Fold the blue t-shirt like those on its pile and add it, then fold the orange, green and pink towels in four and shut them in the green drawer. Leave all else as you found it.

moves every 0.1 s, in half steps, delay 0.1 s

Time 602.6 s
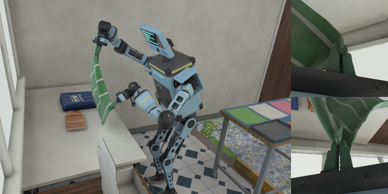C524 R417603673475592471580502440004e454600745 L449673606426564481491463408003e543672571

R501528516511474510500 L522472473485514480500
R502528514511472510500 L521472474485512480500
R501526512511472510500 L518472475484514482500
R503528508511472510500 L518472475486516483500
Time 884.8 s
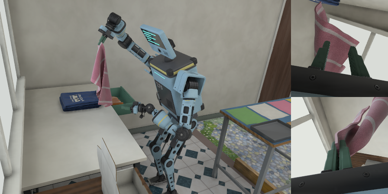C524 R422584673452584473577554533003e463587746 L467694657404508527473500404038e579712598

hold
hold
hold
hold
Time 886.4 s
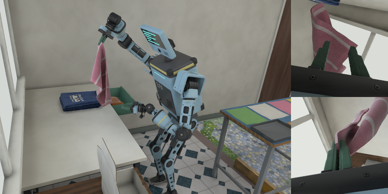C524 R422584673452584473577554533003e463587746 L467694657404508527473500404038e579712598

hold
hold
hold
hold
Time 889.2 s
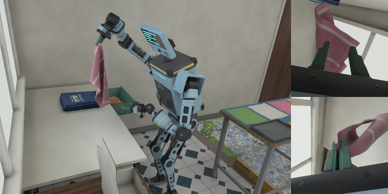C524 R419584671451583474550551570003e463587743 L467694657404508527473500404038e579712598

R495500497514478509500
R495500497514478509500
R494500495514476509500
R494500495514476509500
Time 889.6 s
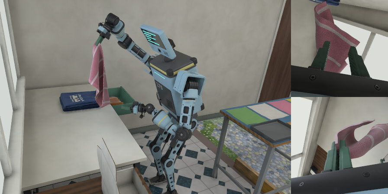C524 R417584670449582474533547582003e463587743 L467694657404508527473500404038e579712598

R494500495514478509500
R493500497514478509500
R493500497514478509500
R494500495514478509500e504496500
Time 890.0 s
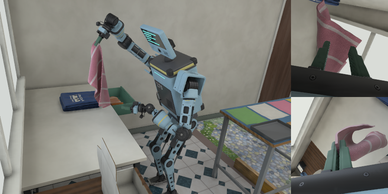C524 R416584669449582474516539591003e463588742 L467694657404508527473500404038e579712598

R494502495514478509500
R495500496514478509500
R493500497514478509500
R493500497512478508500
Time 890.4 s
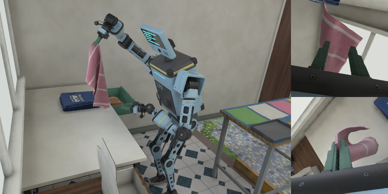C524 R415585668448581474499530595003e463587741 L467694657404508527473500404038e579712598

R495500497510482507500
R496500498506486505500
hold
R500500500502498501500
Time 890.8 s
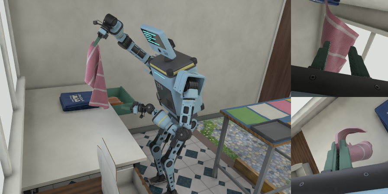C524 R413585668448581473486524596003e463587741 L467694657404508527473500404038e579712597

hold
hold
hold
hold
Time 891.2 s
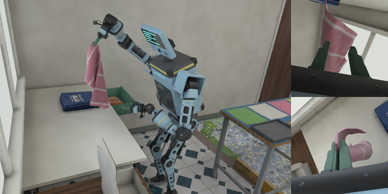C524 R414585668448581473486523596003e463587741 L467694657404508527473500404038e579712597

hold
hold
hold
hold
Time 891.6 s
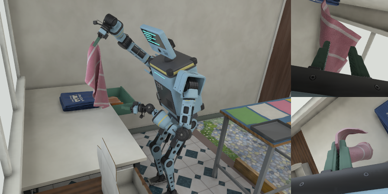C524 R414585668448581473486523596003e463587741 L467694657404508527473500404038e579712597

hold
hold
hold
hold
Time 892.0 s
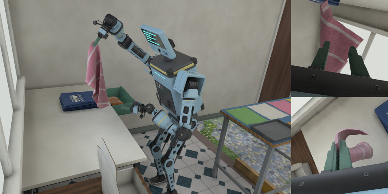C524 R414585668448581473486523596003e463587741 L467694657404508527473500404038e579712597

hold
hold
hold
hold
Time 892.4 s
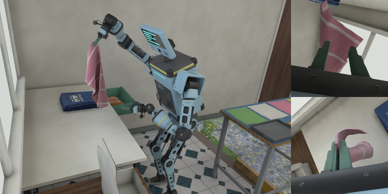C524 R414585668448581473486523596003e463587741 L467694657404508527473500404038e579712597

hold
hold
hold
hold
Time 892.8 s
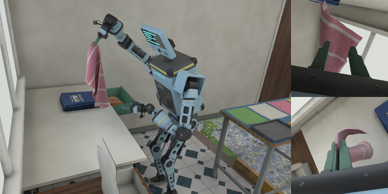C524 R414585668448581473486523596003e463587741 L467694657404508527473500404038e579712597

hold
hold
hold
hold
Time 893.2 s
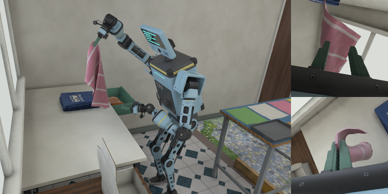C524 R414585668448581473486523596003e463587741 L467694657404508527473500404038e579712597

hold
hold
hold
hold
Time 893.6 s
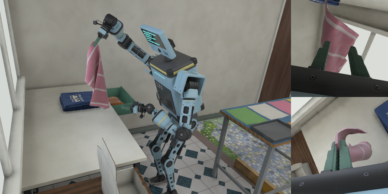C524 R414585668448581473486523596003e463587741 L467694657404508527473500404038e579712597

hold
hold
hold
hold
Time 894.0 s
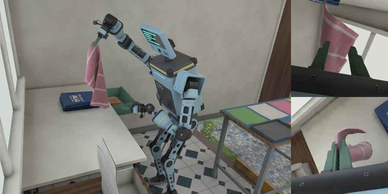C524 R414585668448581473486523596003e463587741 L467694657404508527473500404038e579712597

hold
hold
hold
hold
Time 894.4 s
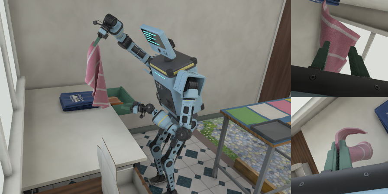C524 R414585668448581473486523596003e463587741 L467694657404508527473500404038e579712597

hold
hold
hold
hold
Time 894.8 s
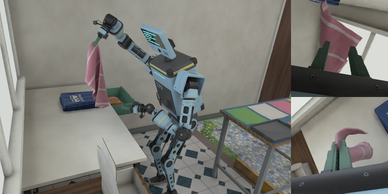C524 R414585668448581473486523596003e463587741 L467694657404508527473500404038e579712597

hold
hold
hold
hold
hold
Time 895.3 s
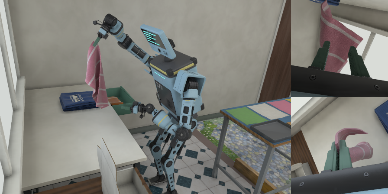C524 R414585668448581473486523596003e463587741 L467694657404508527473500404038e579712597

hold
hold
hold
hold
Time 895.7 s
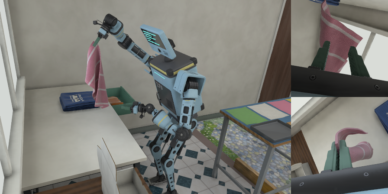C524 R414585668448581473486523596003e463587741 L467694657404508527473500404038e579712597

hold
hold
hold
hold
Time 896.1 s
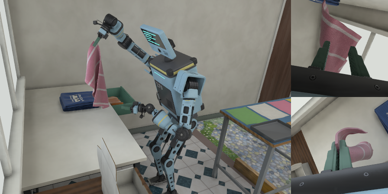C524 R414585668448581473486523596003e463587741 L467694657404508527473500404038e579712597

hold
hold
hold
hold
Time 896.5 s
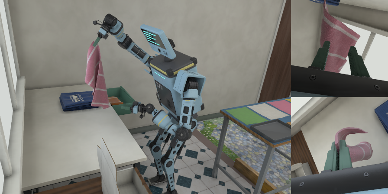C524 R414585668448581473486523596003e463587741 L467694657404508527473500404038e579712597

hold
hold
hold
hold
hold
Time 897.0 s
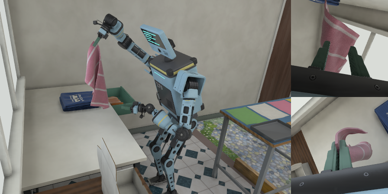C524 R414585668448581473486523596003e463587741 L467694657404508527473500404038e579712597

hold
hold
hold
hold
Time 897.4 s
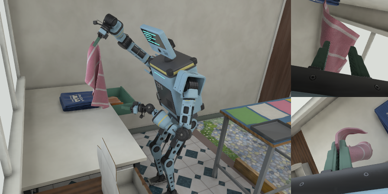C524 R414585668448581473486523596003e463587741 L467694657404508527473500404038e579712597

hold
hold
hold
hold
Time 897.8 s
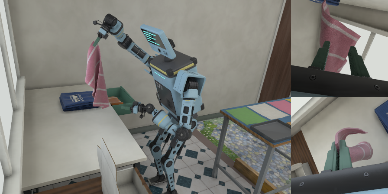C524 R414585668448581473486523596003e463587741 L467694657404508527473500404038e579712597

hold
hold
hold
hold
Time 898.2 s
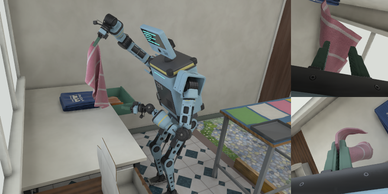C524 R414585668448581473486523596003e463587741 L467694657404508527473500404038e579712597

hold
hold
hold
hold
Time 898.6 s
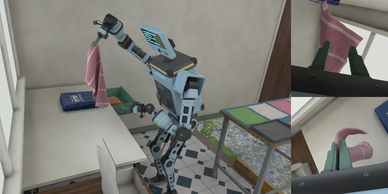C524 R414585668448581473486523596003e463587741 L467694657404508527473500404038e579712597

hold
hold
hold
hold
hold
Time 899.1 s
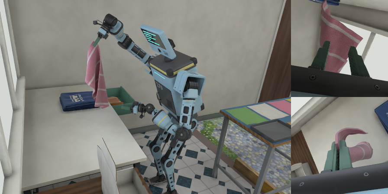C524 R414585668448581473486523596003e463587741 L467694657404508527473500404038e579712597

hold
hold
hold
hold
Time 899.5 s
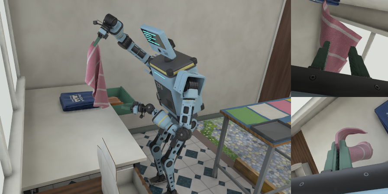C524 R414585668448581473486523596003e463587741 L467694657404508527473500404038e579712597

hold
hold
hold
hold
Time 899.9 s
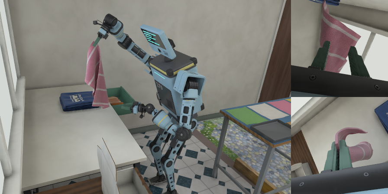C524 R414585668448581473486523596003e463587741 L467694657404508527473500404038e579712597

hold
hold
hold
hold
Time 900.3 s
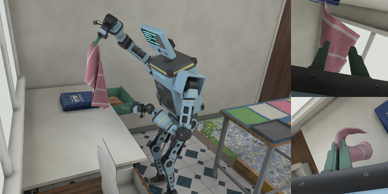C524 R414585668448581473486523596003e463587741 L467694657404508527473500404038e579712597

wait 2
R500498500499498497500
R500498500497498496500
R503500499495496496500
R502502501494494493500
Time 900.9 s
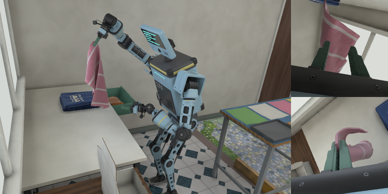C524 R414585667449581471485525596003e463588740 L467694657404508527473500404038e579712597

R502500501494494493500
R502500501493494492500
R503500499493494492500
R500500500493494492500
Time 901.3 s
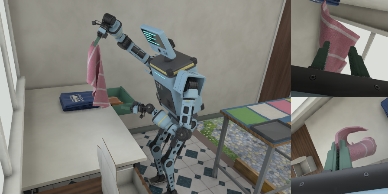C524 R414585668455583465483530594003e462589742 L467694657404508527473500404038e579712597

R501500498494494493500
R503500499494496493500
R503500499493496492500
R502500501493494492500
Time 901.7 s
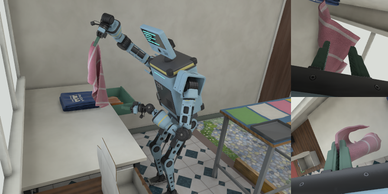C524 R414585667461583460482535592003e461590742 L467694657404508527473500404038e579712597

R502500501493494492500
R502500501493494492500
R501500498493494492500
R501498498494496493500
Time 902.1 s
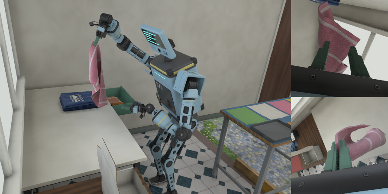C524 R415585667468583455480541589003e460591743 L467694657404508527473500404038e579712597

R503498499494496493500
R503500499493494492500
R500500500493494492500
R500500500493494492500
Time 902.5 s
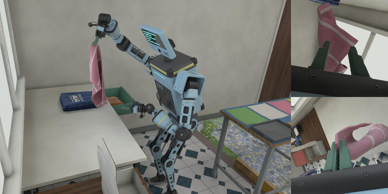C524 R415585667475583450479546586003e460592742 L467694657404508527473500404038e579712597

R503500499495496491500
R503500499498496490500
R503500499500494491500
R503500499500494491500
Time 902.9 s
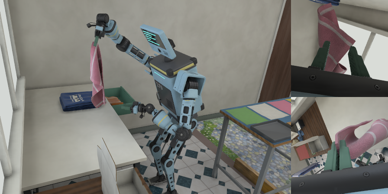C524 R415585667482583447480550584003e459593741 L467694657404508527473500404038e579712597

R503500499500496491500
R503500499498496490500
R503500499499494488500
R502500501501494489500
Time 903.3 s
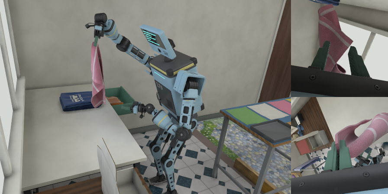C524 R416585667490584446480551583003e460592738 L467694657404508527473500404038e579712597

R503498499500494491500
R503500499500496491500
R500500500501496489500
R500500500501496489500
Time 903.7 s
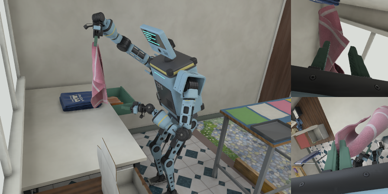C524 R416585667498584446481552583003e461591734 L467694657404508527473500404038e579712597

R501500498500496491500
R501500498500496491500
R503500499499496493500e534476447
R504500500500496496500e537482451
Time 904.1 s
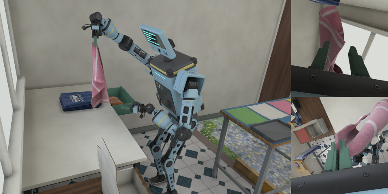C524 R416585667506584446482554582003e466587725 L466694657404508527473500404038e579712598

R504500502499498497500e522488468 Le497498496
R504500502
R499508502500500496500
R502498501
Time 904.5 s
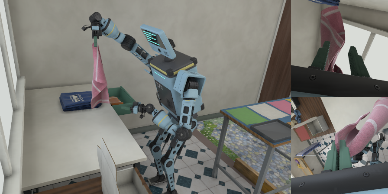C524 R417586667509584446482554582003e471585717 L467694657404509527473500404038e579712597

hold
hold
hold
hold
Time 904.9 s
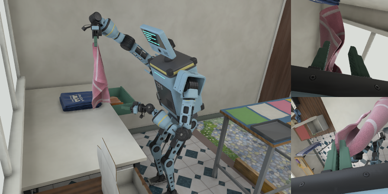C524 R417585667509584446483555582003e470585719 L467694657404508527473500404038e579712597

R500500500
hold
hold
hold
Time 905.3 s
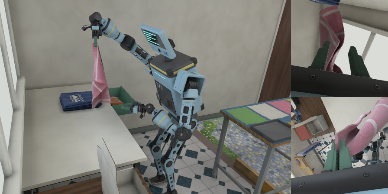C524 R417585667509584446483555582003e470585719 L467694657404508527473500404038e579712597

hold
hold
hold
hold
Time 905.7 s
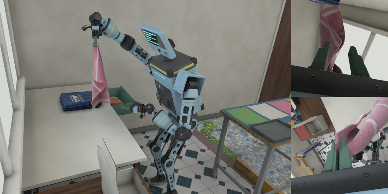C524 R417585667509584446483555582003e470585719 L467694657404508527473500404038e579712597

hold
hold
hold
hold
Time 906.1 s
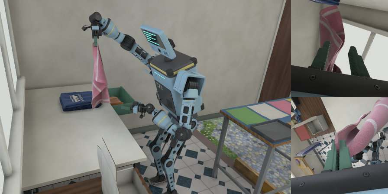C524 R417585667509584446483555582003e470585719 L467694657404508527473500404038e579712597

hold
hold
hold
hold
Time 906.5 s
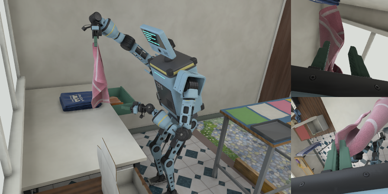C524 R417585667509584446483555582003e470585719 L467694657404508527473500404038e579712597

hold
hold
hold
hold
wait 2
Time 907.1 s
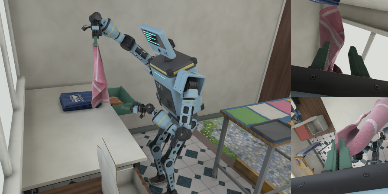C524 R417585667509584446483555582003e470585719 L467694657404508527473500404038e579712597

L489496499500506500500
L478492496500512500500
L464488492500520500500
L457484493500526500503
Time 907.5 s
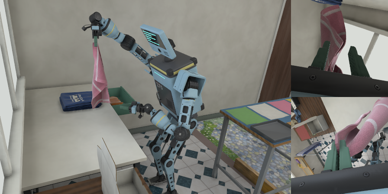C524 R417585667509584446483555582003e470585718 L463693657406508533467500406038e575710594

L451480490498528499500
L453482491498526499500
L464484492500522500500
L474490494501516498500
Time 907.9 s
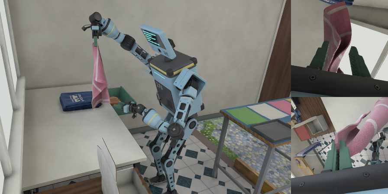C524 R417585667509584446483555582003e470585718 L453689655414509550450499414041e562697579

L486494496501510498500
L496498498500504500500
hold
hold
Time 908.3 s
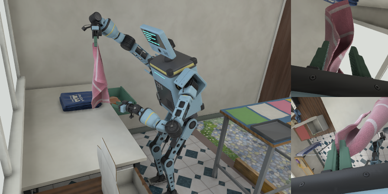C524 R417585667509584446483555582003e470585718 L451688654417509555445500417041e556690574

hold
hold
hold
hold
L494498508
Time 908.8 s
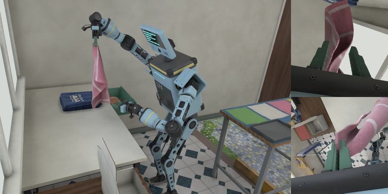C524 R417585667509584446483555582003e470585718 L451688654417509555445500417041e556690574

L487498514
L477498520
L470496526
L468496529
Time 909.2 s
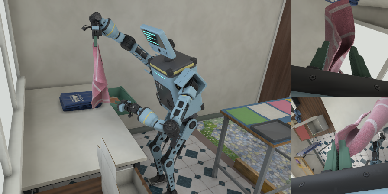C524 R417585667509584446483555582003e470585718 L447688657417509555445500417041e553690576

L468496529
L468496529
L469496527
L476498522
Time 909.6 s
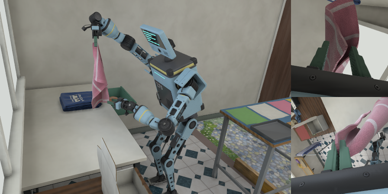C524 R417585667509584446483555582003e470585718 L440687664417509555445500417041e546691582

L483498516
L491498509
hold
hold
